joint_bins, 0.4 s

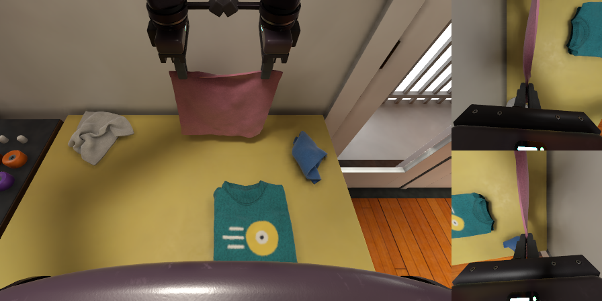R joints 133 15 -125 85 -69 36 66, 557 -93 1102, 13 0 -99, 99 0 13, 3. L joints 132 16 -124 85 -71 35 64, 558 100 1102, 12 0 -99, -99 0 -12, 4. Torso joints 719. Base. Head 0 56. Camera 128 0 1418, 55 0 -83, 0 -100 0

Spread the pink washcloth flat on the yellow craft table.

126 122 118 113 141 122 123 0 123 124 124 113 136 117 121 0 127 128 128 128 128 128
